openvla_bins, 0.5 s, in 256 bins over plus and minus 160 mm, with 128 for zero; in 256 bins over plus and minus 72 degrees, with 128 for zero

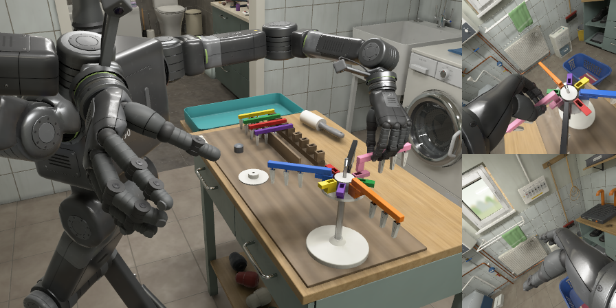R -43 21 426, 85 51 -11, -34 38 -86, 96, tips 15 -12 123, 21 106 124, 4 106 125, -13 107 122, -28 104 102. L 320 -2 984, -13 91 40, -23 -42 88, 7, tips 16 -35 124, 21 -59 125, 4 -56 126, -13 -53 121, -27 -54 109. Base. Camera 724, -3 -88 -47

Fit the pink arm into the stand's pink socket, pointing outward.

128 128 128 128 128 128 255 128 128 128 128 128 128 128 128 128 128 128 128 128 128 128 127 131 131 128 129 128 0 128 128 128 128 128 128 128 128 128 128 128 128 128 128 128 128 128 128
